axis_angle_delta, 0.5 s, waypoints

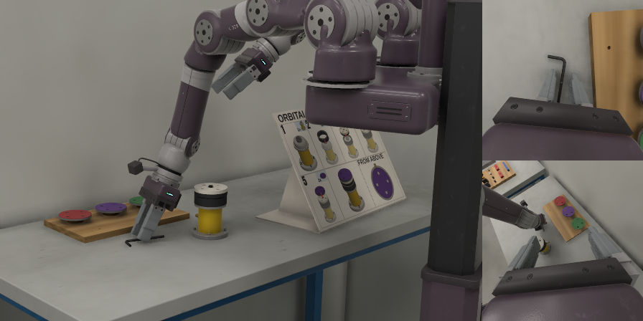R 471 -147 1174, 53 54 -65, 71 -70 0, 94. L 526 122 877, 26 34 -90, 81 -58 1, 28. Base. Camera -427 1549 1423, 44 -87 -22, -89 -45 3

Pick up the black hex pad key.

right position: 0.0 0.0 0.0; rotation: 0.49 -0.87 -0.02 0.2; gripper: 5.4
left position: 0.0 0.0 0.0; gripper: 0.0
base: 0.0 0.0 0.0
